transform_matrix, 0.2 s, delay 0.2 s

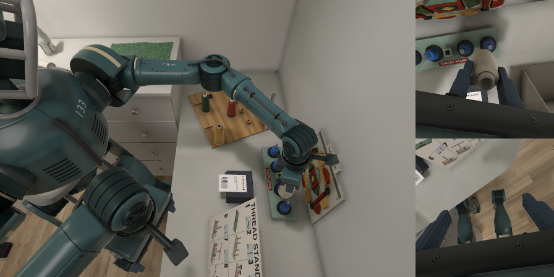R 399 -99 374, 0 0 -100, 0 -100 0, 110. L 643 210 209, 17 1 -99, 3 -100 0, 36. Base. Camera 553 -143 858, -26 51 -82, 91 41 -4
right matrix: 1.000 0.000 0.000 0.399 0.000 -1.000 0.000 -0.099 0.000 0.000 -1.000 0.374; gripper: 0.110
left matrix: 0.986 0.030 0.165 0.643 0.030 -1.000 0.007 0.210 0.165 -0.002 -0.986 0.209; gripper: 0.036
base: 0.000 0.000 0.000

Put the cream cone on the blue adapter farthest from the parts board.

right matrix: 1.000 0.000 0.000 0.399 0.000 -1.000 0.001 -0.099 0.000 -0.001 -1.000 0.374
left matrix: 0.984 0.018 0.179 0.666 0.017 -1.000 0.006 0.200 0.179 -0.003 -0.984 0.184; gripper: 0.031
